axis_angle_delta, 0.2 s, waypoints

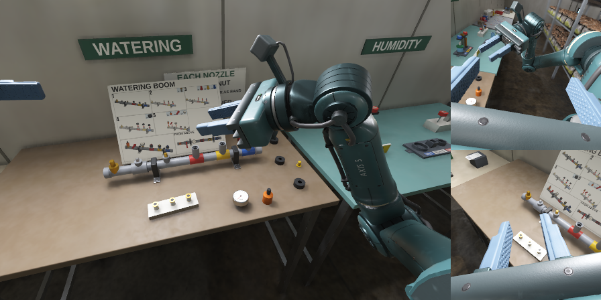R 441 -92 360, 65 65 -40, 75 -63 20, 36. L 362 141 449, -8 -99 -7, -100 8 0, 110. Base. Camera 113 -24 548, 77 -22 -60, -28 -96 0

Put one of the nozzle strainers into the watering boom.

right position: 2.9 4.6 -9.0; rotation: -0.42 0.89 -0.18 10.1; gripper: 3.7
left position: 0.0 0.0 0.1
